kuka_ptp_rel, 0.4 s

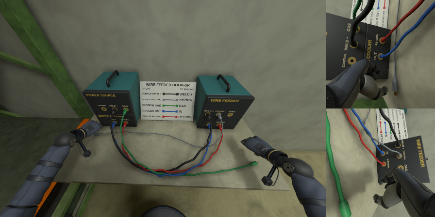R joints -26 37 28 114 57 -43 -62, 445 -477 70, 49 -40 -77, 75 65 14, 19, tips 16 23 124, 15 71 126, 6 44 74, -10 41 66, -21 39 60. L joints -2 41 4 104 40 -44 -45, 556 425 68, 49 41 -77, -75 65 -13, 20, tips 15 -22 124, 15 -72 125, 7 -43 74, -10 -40 66, -22 -39 60. Torso joints 718. Base. Head 0 42. Camera 133 0 636, 74 0 -67, 0 -100 0

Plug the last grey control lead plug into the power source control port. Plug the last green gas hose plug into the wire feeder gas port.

R: PTP_REL {A1 -0.41, A2 -11.35, A3 1.56, A4 8.52, A5 -24.49, A6 -7.16, A7 12.93}
R: GRIP(19.0)
L: PTP_REL {A1 3.63, A2 -9.72, A3 0.59, A4 1.44, A5 -24.99, A6 -10.27, A7 12.55}
L: GRIP(20.0)
